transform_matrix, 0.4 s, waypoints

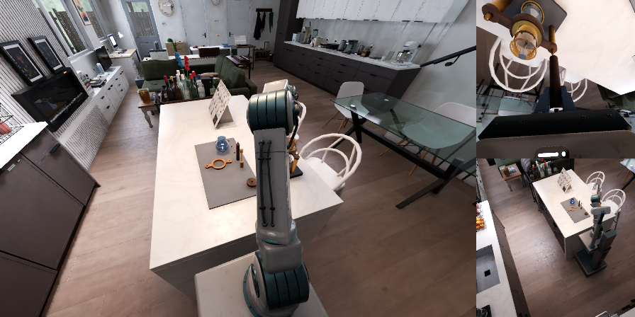R 642 -375 288, 37 -46 -81, 77 63 0, 21. Base. Head -19 42. Camera 2 123 713, 70 -24 -67, -32 -95 0
matrix: -0.510 0.775 0.374 0.642 0.624 0.632 -0.459 -0.375 -0.592 -0.001 -0.806 0.288; gripper: 0.021
base: 0.000 0.000 0.000
head: -0.329 0.740

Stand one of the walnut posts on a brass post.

matrix: -0.510 0.775 0.374 0.642 0.624 0.632 -0.459 -0.375 -0.592 -0.001 -0.806 0.268; gripper: 0.000
base: 0.000 0.000 -0.001
